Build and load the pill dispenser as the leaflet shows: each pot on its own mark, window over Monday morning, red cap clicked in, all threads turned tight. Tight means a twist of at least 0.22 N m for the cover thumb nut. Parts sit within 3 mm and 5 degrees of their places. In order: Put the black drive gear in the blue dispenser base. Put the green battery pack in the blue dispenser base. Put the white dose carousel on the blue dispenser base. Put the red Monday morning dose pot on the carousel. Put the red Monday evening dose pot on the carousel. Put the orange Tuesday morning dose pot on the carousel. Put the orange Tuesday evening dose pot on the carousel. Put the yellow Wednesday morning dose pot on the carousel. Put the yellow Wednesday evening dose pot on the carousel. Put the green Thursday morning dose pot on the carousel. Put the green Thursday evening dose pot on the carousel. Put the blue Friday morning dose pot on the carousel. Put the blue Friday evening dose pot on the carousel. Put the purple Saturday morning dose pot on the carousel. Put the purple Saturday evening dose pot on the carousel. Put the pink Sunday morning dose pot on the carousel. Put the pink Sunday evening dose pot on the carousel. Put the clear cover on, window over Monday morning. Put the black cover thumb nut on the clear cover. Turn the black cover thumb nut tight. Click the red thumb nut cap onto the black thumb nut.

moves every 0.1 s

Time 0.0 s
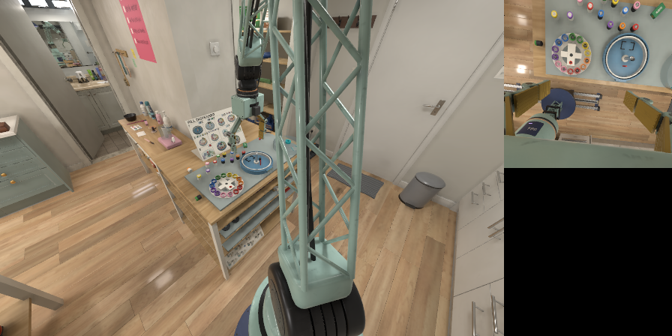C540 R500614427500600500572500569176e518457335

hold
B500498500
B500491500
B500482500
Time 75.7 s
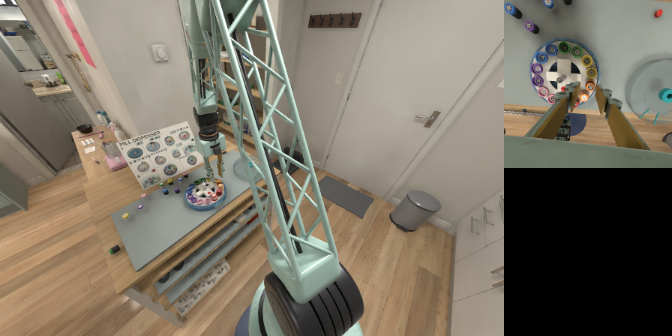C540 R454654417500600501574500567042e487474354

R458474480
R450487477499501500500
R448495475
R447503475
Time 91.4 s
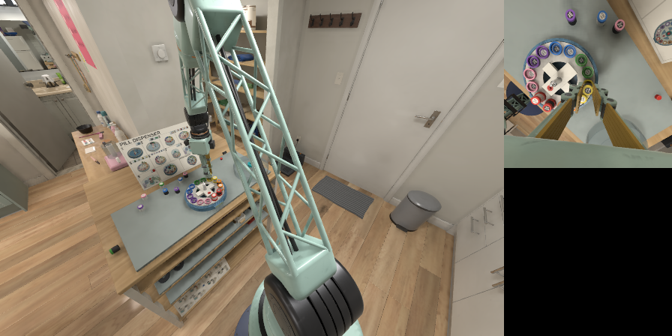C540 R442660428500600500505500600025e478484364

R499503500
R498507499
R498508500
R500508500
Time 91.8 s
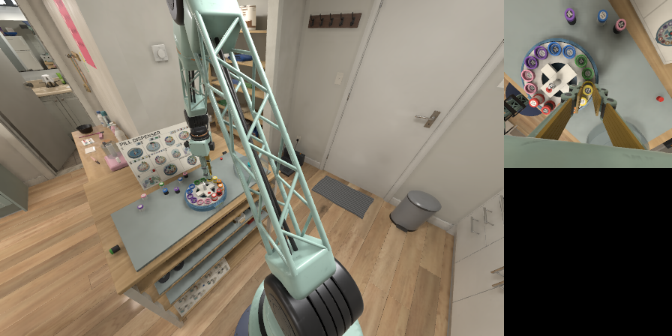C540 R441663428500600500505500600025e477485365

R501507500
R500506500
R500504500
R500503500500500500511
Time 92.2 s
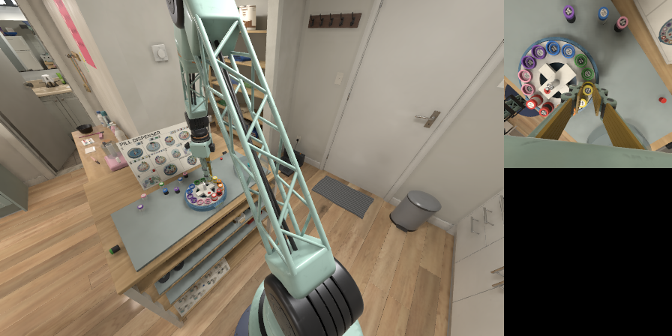C540 R441665428500600500505500600025e477487366

hold
hold
hold
R500499500
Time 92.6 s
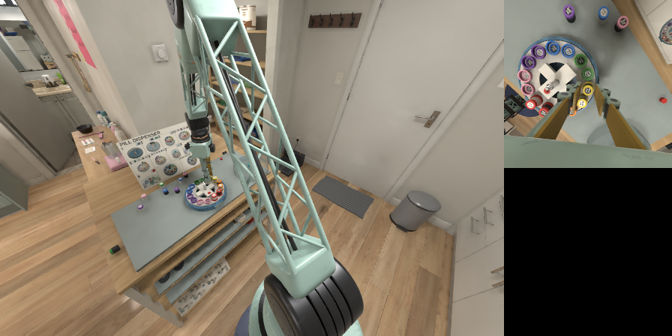C540 R441666428500600500505500600036e476487366

R500493500
R498486500500500500506
R487481499
R474483497
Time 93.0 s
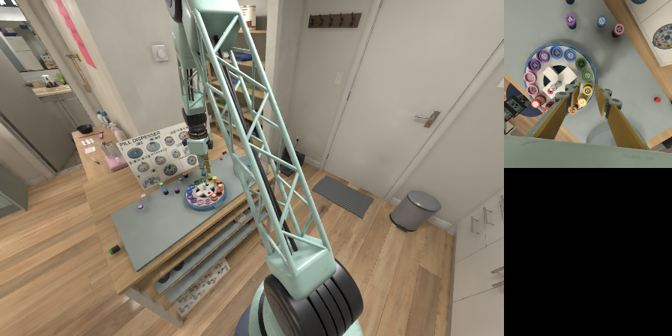C540 R437659428499600500505500600042e477484363

R460489496
R451495496
R446501496
R445504495
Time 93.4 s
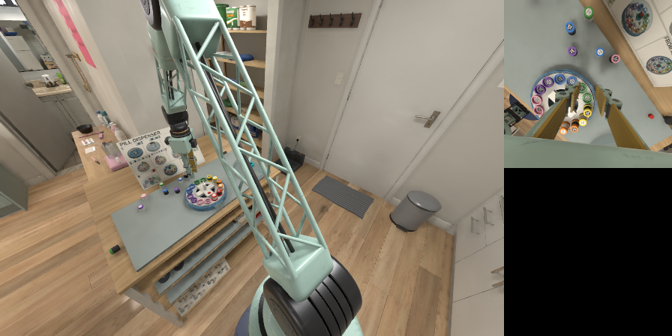C540 R417658426501600500505500600042e466487360

R445505495500501501500
R446507495
R446508496
R447509495
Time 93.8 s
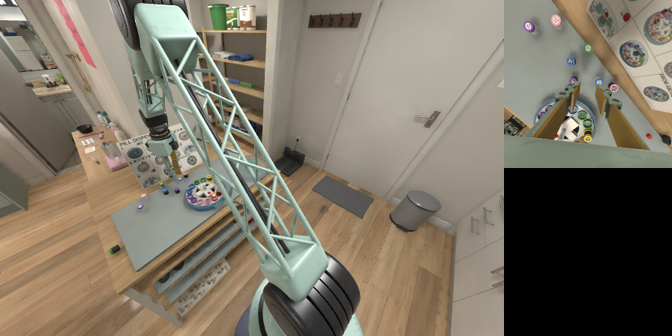C540 R394660424501600499506500600042e452495359

R447509495
R449509496501501502500
R457509496
R466510497
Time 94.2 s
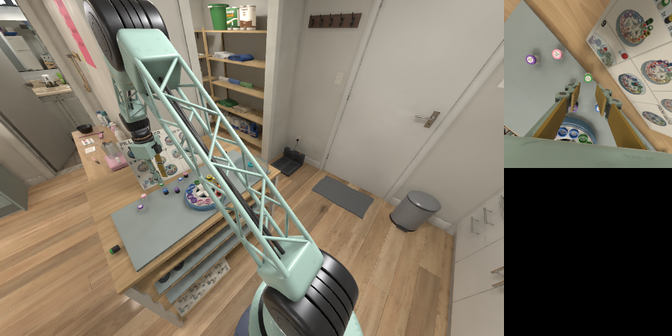C540 R374664423502600500507500600042e440505359

R481510498
R493509500
R500506501
hold
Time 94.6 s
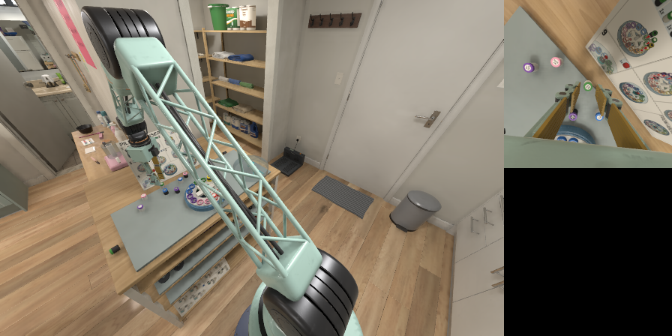C540 R371667422501600500507500600042e437508359

hold
hold
R500507500
R500514501
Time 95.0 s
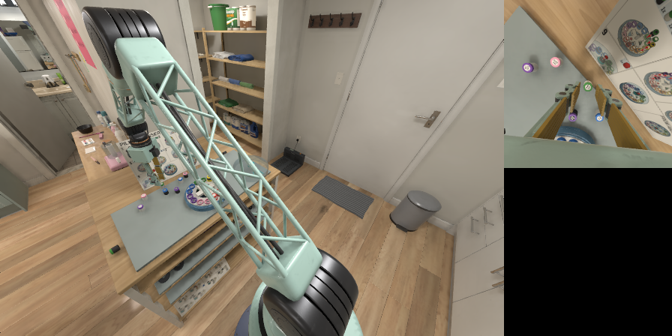C540 R370669423500600500507500600042e436509359

R500517501
R501513500
R501508499
R500506500
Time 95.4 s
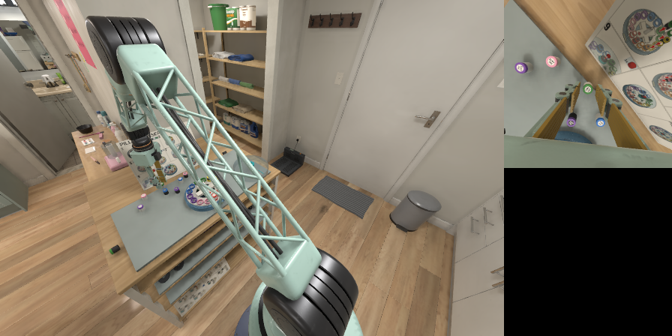C540 R371674423500600500507500600042e435512361

hold
hold
R500500500500500500479
hold
hold
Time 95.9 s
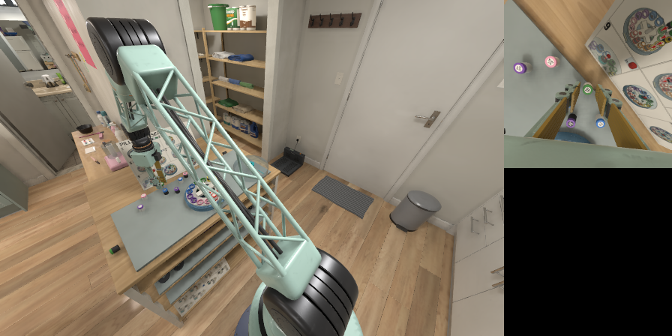C540 R371675423500600500507500600038e435512361

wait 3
R500500500500500500495
hold
hold
R500493500
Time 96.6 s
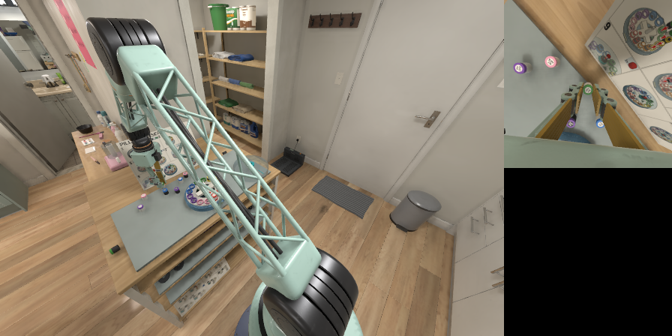C540 R371674423500600500507500600025e435512361

R503486500
R515478501
R528475503
R542477504
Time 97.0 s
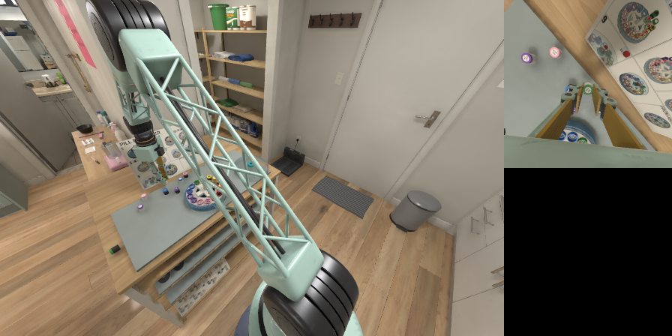C540 R379665423499600501507499600025e440505359

R549483504
R554490504499501499500
R555491504
R555493505
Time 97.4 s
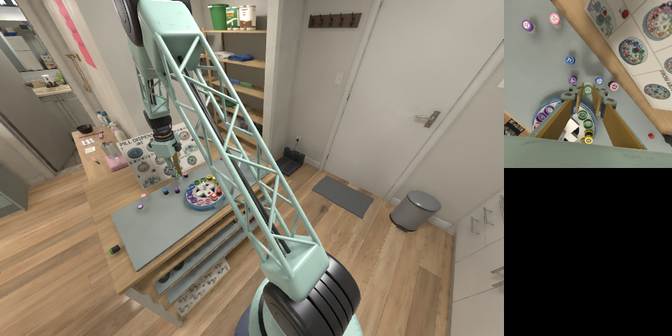C540 R401661425498600501508499600025e455494359

R554494505
R554496504499501498500
R552496504
R545498504
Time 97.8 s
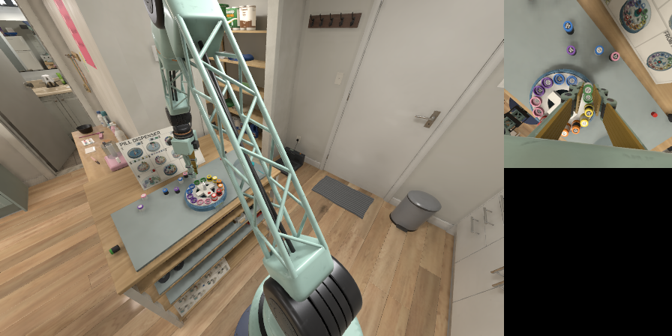C540 R424659426498600501508500600025e468487361

R535500503
R522504502
R510506501
R503505500
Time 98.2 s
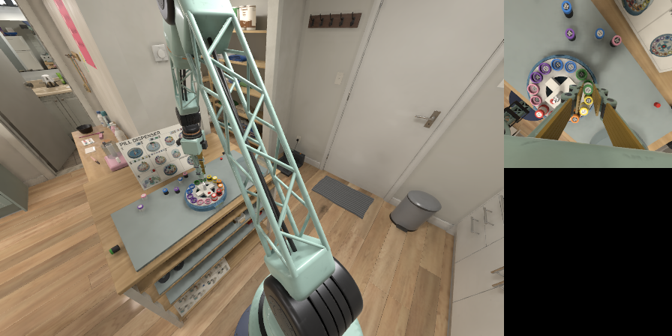C540 R432660427499600500509500600025e473485362

hold
hold
hold
R500501500
hold
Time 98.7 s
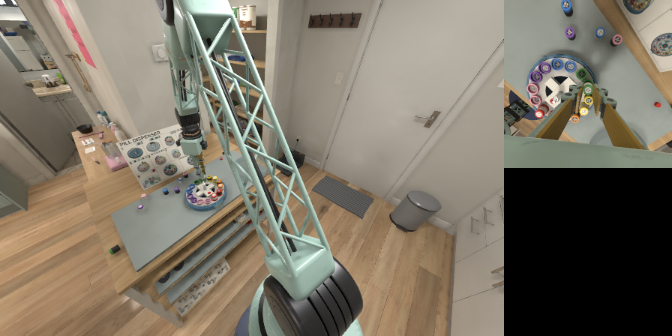C540 R432660427500600500508500600025e473486362

hold
hold
R499503500
R499506500
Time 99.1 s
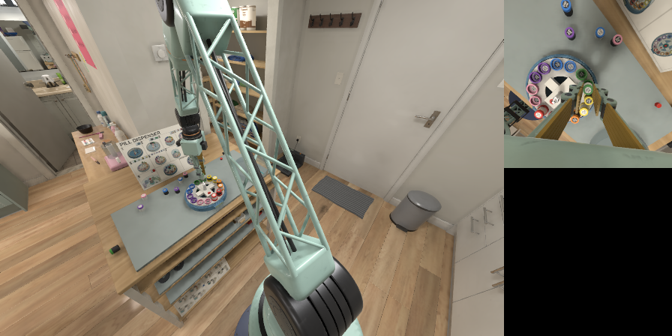C540 R432661427500600500508500600025e472486363

R499508500
R500508500
R500507500
R500506500
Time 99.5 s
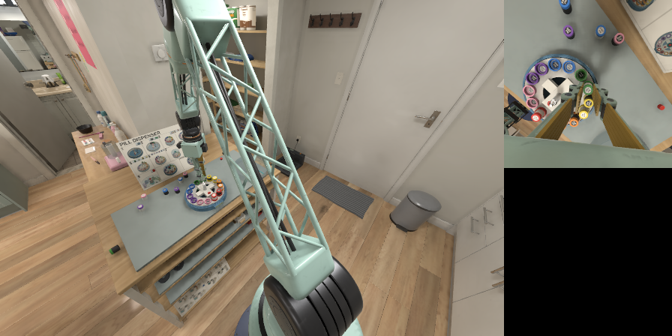C540 R432664427500600500508500600025e471488364

R500504500
R500502500500500500511
R500501500
hold
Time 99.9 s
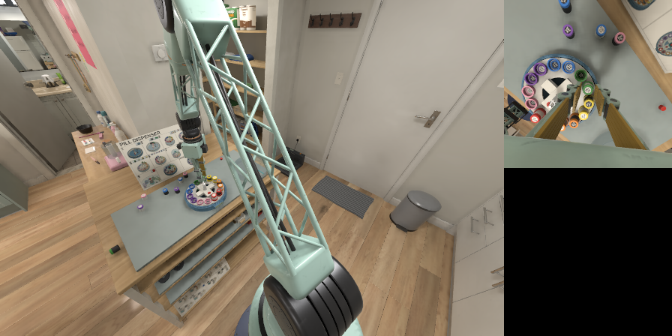C540 R432665427500600500508500600036e471488365

hold
R500499500
R500493500
R499486498
R491481488500499500503
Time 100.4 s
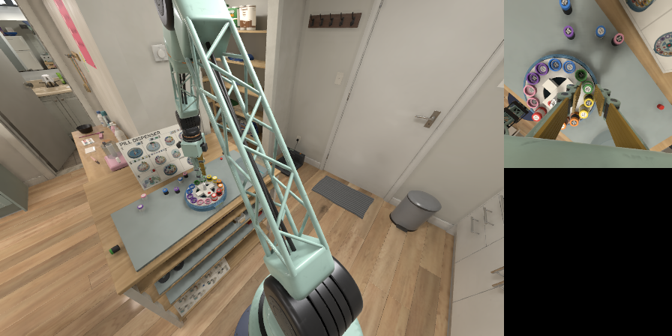C540 R432663427500600500508500600036e472487363

R482482477500497500500
R473487465500494499500
R468493459500491499500
R465498456499488500500
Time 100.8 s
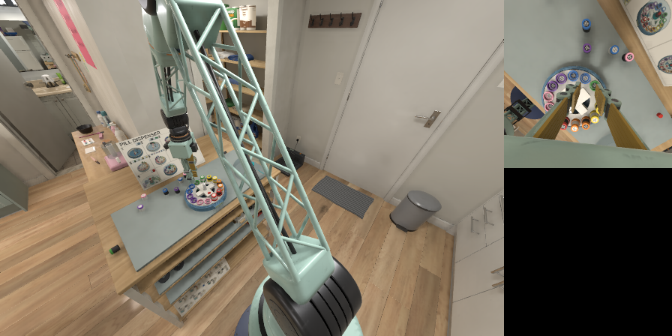C540 R421657414500600501500499600039e467482353

R466501455499487500500
R466503456499487500500
R465503456499486501500
R465504456498486501500
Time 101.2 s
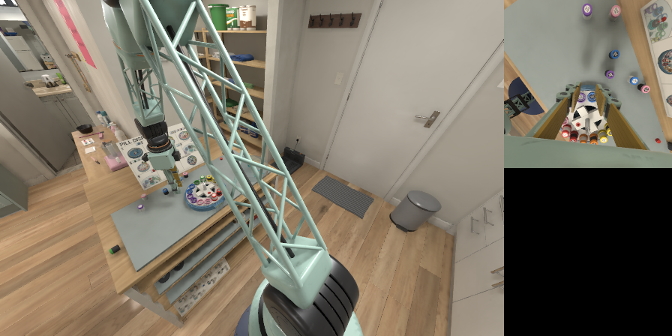C540 R406658395501600502480499598039e457480342

R466504456498487501500
R465505456498487501500
R466505455499486501500
R466505456499486501500
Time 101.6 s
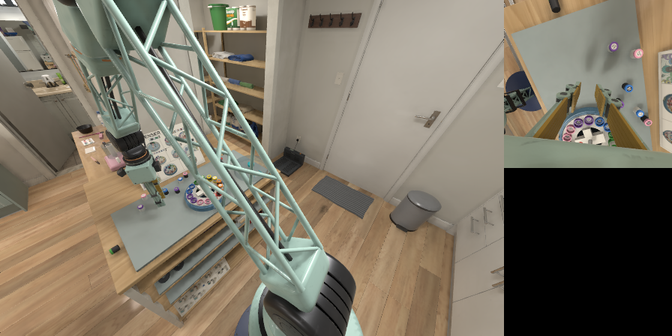C540 R391660376501600501461499592039e447481332

R465505455498487501500
R465505456498487501500
R465505456498487501500
R465505456498486501500
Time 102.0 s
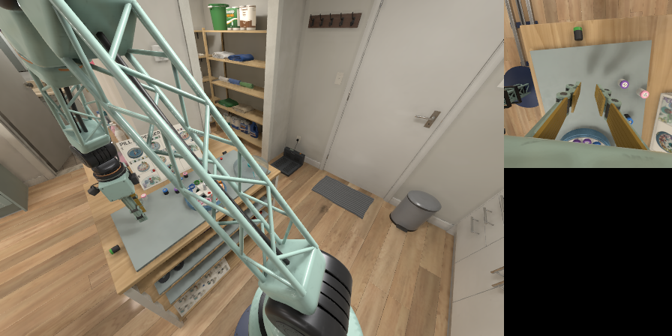C540 R377662358501600501444500583039e438483322

R465505456499486501500
R466506456499488502500
R468507458498490502500
R472507465498493501500
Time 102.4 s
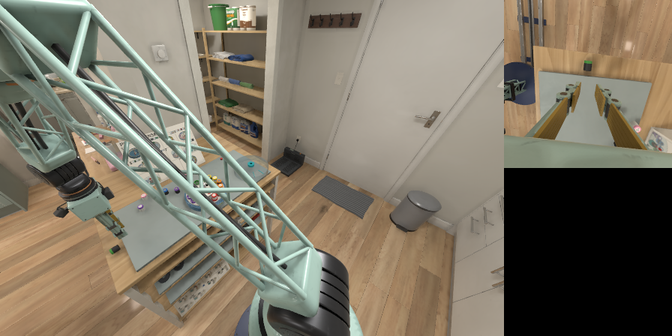C540 R362664339501600501430500571039e428486311

R477507471
R485507482499499502500
R493508493
R498506499
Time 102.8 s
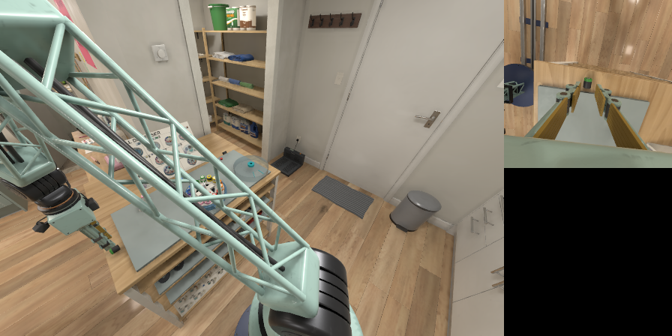C540 R355667331501600501427500569039e423489306

R500502500
hold
hold
R499504498503500497500
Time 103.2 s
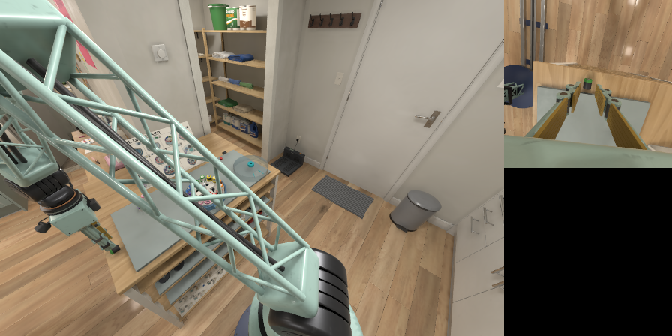C540 R355668331500600500428499569039e423489307

R498509496506501493500
R496514495511502488500
R497517497515502486500
R497519497513501489500
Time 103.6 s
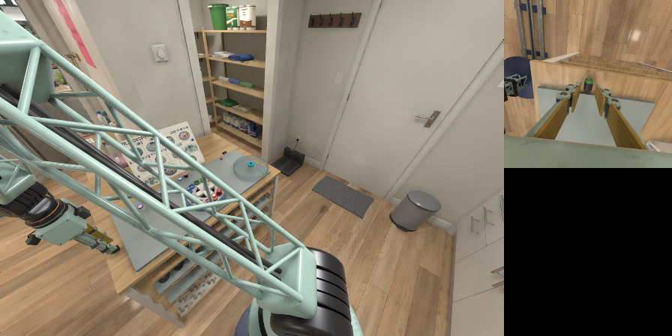C540 R354673329514598512429501571039e414497300

R499520498508500494500
R500515500
R500510500
R500505500
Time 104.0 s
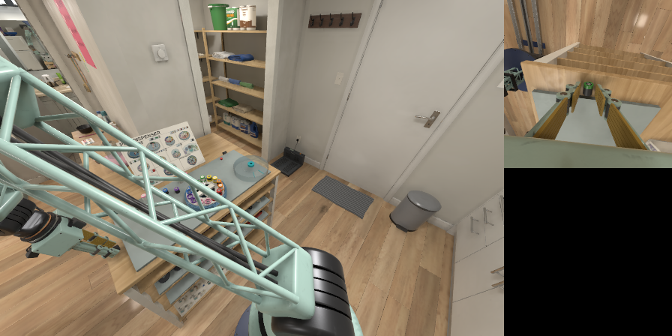C540 R354679329520596519429501571039e407504297

R500504500500500500482
R500503500
hold
hold
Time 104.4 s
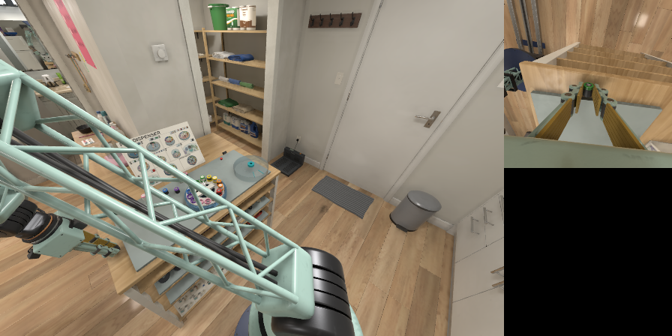C540 R354680329520596519429501571025e406505297

hold
R500500500500500500495
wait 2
R500493500
R500484501500500501500
R502474507499500502500
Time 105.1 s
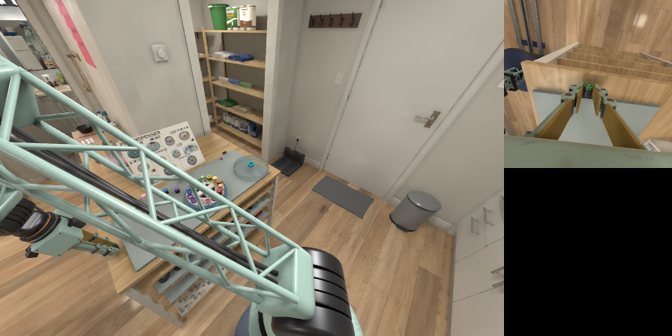C540 R354677329519596519429500571025e408502297

R505471516497499503500
R510476529492496506500
R513483539488494509500
R514490540486494511500
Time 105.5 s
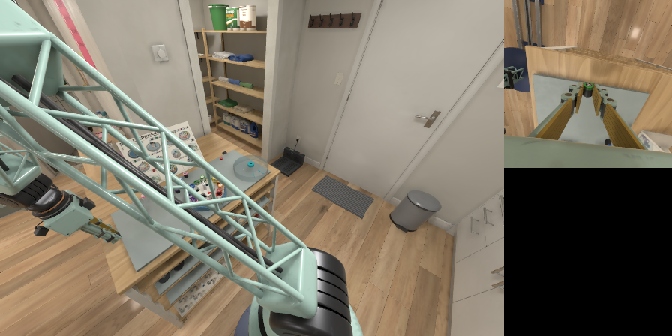C540 R358667340510599511425500567025e420492306

R512494535486495511500
R511497532487496511500
R510498531486496510500
R510499530486496510500
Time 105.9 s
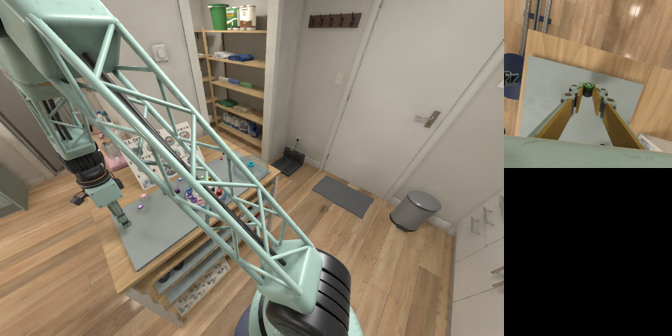C540 R363665354495600493421500561025e431489324

R509501529485497511500
R509500528485497511500
R509500530483497512500
R510501532481497513500
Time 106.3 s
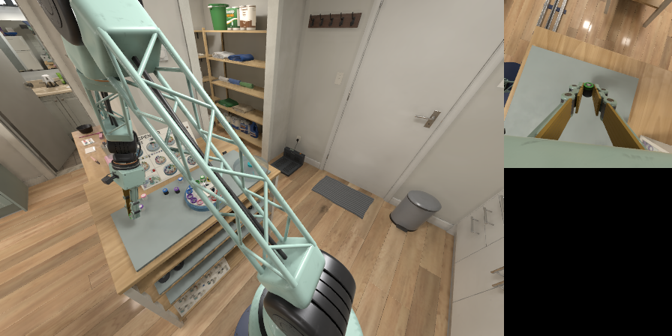C540 R367665366481594472418501557025e440493343

R511502534479496514500
R511502535476496516500
R511503535475497516500
R512506535475498515500
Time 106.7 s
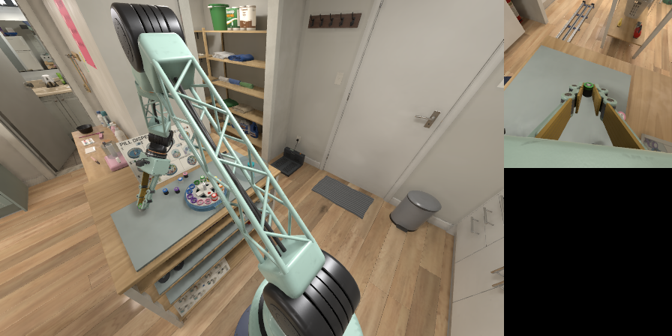C540 R371666380467576444415500552025e447509370

R512508535477498514500
R510514529482499511500
R508521519490500506500
R504523507496501502500
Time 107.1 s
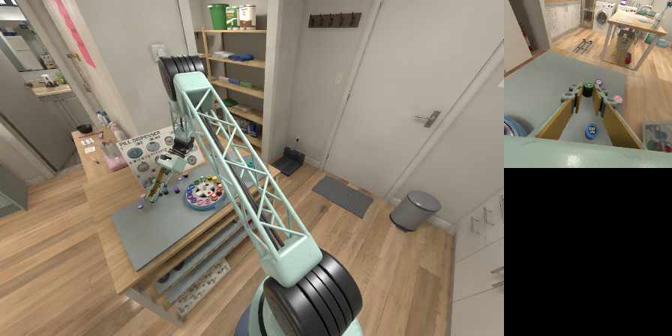C540 R376671392459555427413500549025e452533391

R501519501
R500512500
R500506500501500500500
R500504500
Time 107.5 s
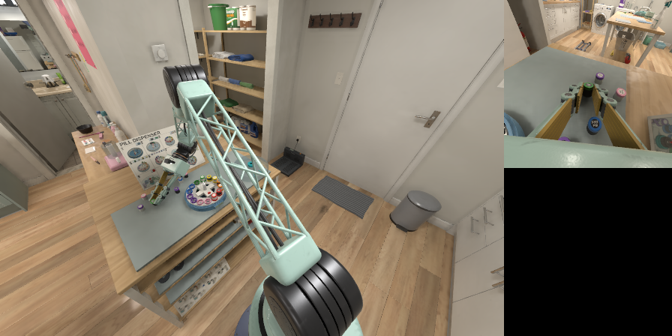C540 R376676393458554427413500550025e451538393

R500503499
R500501499500500500517
hold
hold
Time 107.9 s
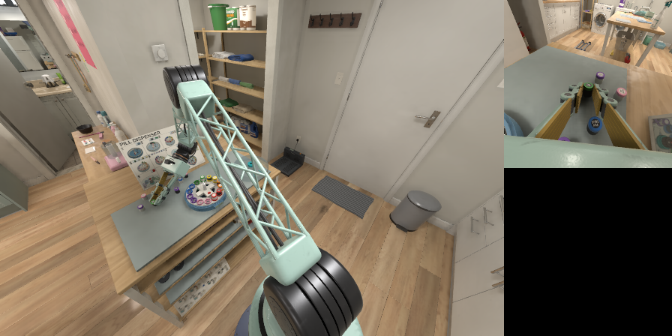C540 R376677393458554427414500550031e451538393

hold
hold
hold
R500498500501500499500
R500494500504500497500
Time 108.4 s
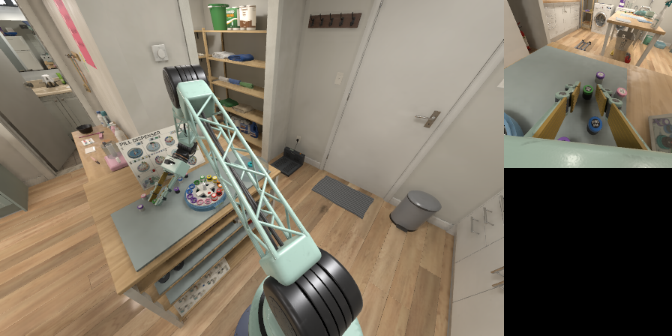C540 R376677393458555428414500550042e451537393

R500491499511500494500
R500491499519500489500
R500492499524499486500
R500492499526499484500
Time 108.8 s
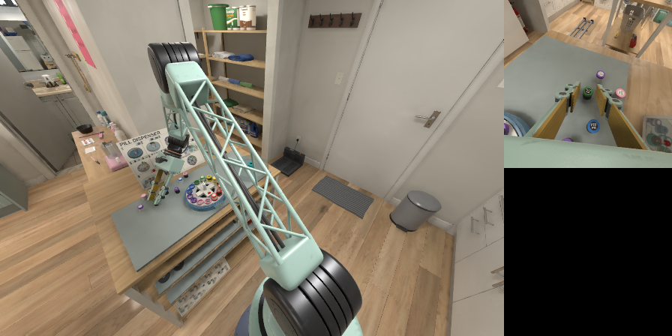C540 R376674393466573442414500550042e449521381

R499492499527500484500
R499491498527500484500
R499492498527499484500
R498493498526499485500
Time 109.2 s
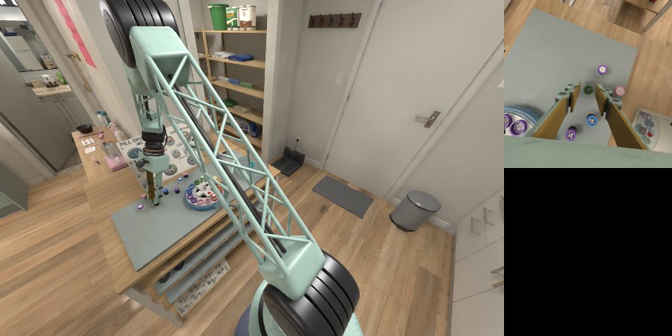C540 R376671392483594472414500551042e444502360

R497492497523499486500
R497492497519499489500
R497494498515500491500
R499497498
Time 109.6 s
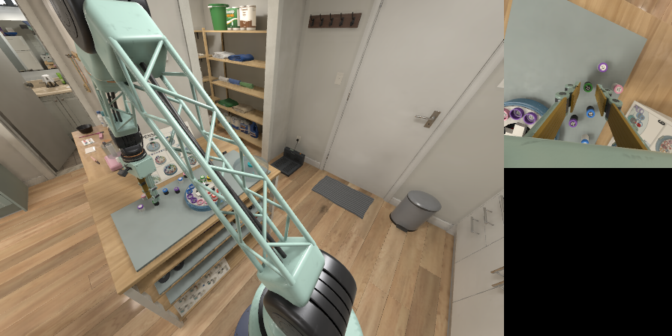C540 R375667391498600497414500550042e438495344

hold
hold
hold
hold
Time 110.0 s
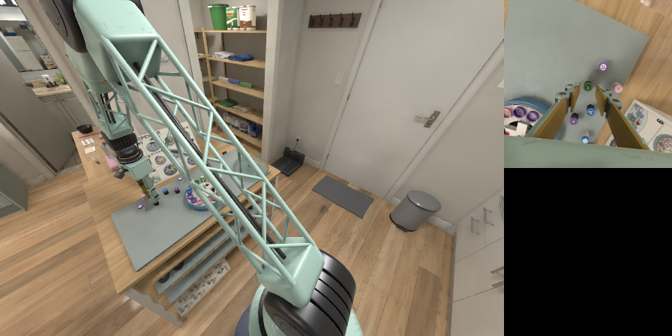C540 R375667391500600499414500551042e437495342

hold
R500507500
R500514500501499500500
R500517500
